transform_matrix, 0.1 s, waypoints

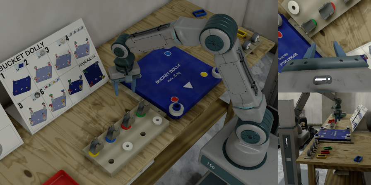R 226 -470 122, 0 0 -100, 87 -49 0, 56. Base. Camera 955 283 1200, -51 -47 -72, -69 73 1
matrix: 0.485 0.874 -0.004 0.226 0.874 -0.485 0.002 -0.470 0.000 -0.004 -1.000 0.122; gripper: 0.056
base: 0.000 0.000 0.000

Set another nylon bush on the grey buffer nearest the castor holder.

matrix: 0.484 0.875 -0.004 0.268 0.875 -0.484 0.007 -0.425 0.004 -0.007 -1.000 0.123
